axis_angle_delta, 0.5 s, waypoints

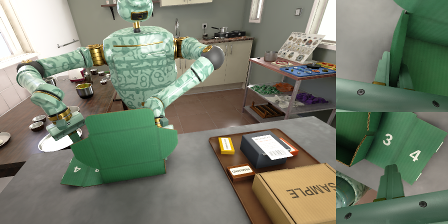R 549 -221 104, 5 19 -98, 70 -71 -11, 0. L 569 84 29, 59 5 -81, 9 -100 1, 9. Base. Camera 1055 114 509, -87 1 -50, 5 100 -7

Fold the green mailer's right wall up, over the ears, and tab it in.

right position: 1.7 -7.9 -4.5; rotation: 0.37 0.28 -0.89 43.4
left position: 1.0 -0.2 -0.1; rotation: 0.07 -0.10 -0.99 5.5; gripper: 0.8
base: 0.0 0.0 0.0
